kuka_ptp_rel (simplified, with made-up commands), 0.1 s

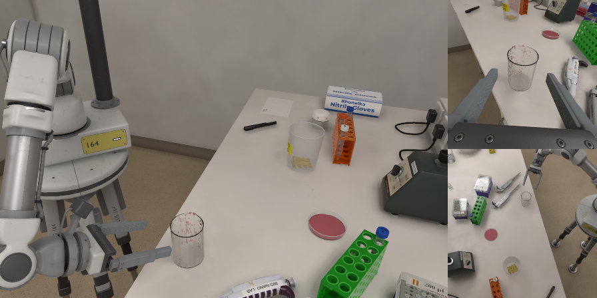R joints 0 60 -19 84 69 96 29, 518 97 1009, -19 91 -38, 98 21 0, 80. Torso joints 370. Camera 1012 -19 1514, -75 41 -52, 47 88 2

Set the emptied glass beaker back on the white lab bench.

PTP_REL {A1 0.19, A2 -0.38, A3 -0.08, A4 -0.03, A5 -0.22, A6 0.32, A7 0.24}
